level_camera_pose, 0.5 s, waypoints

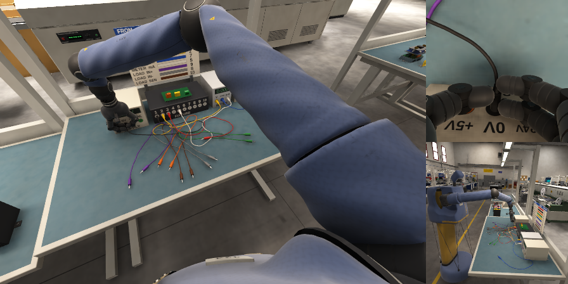R -454 590 630, -8 98 18, -92 0 -40, 3, tips 0 -15 160, 15 8 160, -15 12 161. Base. Head -15 48. Camera 641, 0 75 67, 100 0 0
R387648408492598518408500460003t500500500i500500500m500500500 B500500500 E500500

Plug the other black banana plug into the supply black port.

R386648408492598519408500460000t500519486i500486490m500482489
